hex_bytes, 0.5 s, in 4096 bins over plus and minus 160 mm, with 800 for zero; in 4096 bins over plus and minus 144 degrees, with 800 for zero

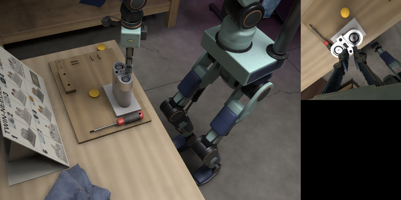R 6 860 863, 1 100 0, -1 0 100, 15. Camera 1851, 7 77 64, 100 -9 0

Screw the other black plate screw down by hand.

80480280B800800830F28
